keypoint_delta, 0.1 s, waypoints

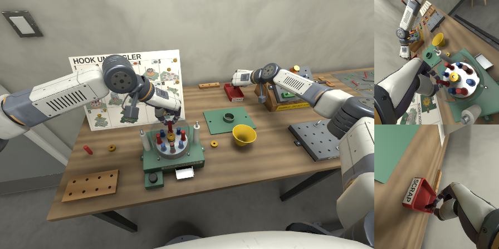R 267 471 699, 12 70 70, -98 0 17, 1, tips 17 36 124, 17 59 125, 7 45 63, -10 43 56, -22 42 51. L -59 382 350, -3 99 11, -98 -1 -22, 2, tips 15 -34 124, 16 -57 125, 7 -45 63, -10 -42 56, -22 -42 51. Base. Head -10 49. Camera 523, 0 75 66, 100 0 0

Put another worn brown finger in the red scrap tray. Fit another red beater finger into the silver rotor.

R500498501505502498495502499t500496500i500504500m500500500r500500500l501499501 L500508500505500501496499499t502484495i503516494m500500500r500500500l501501501 B500500500 E495500
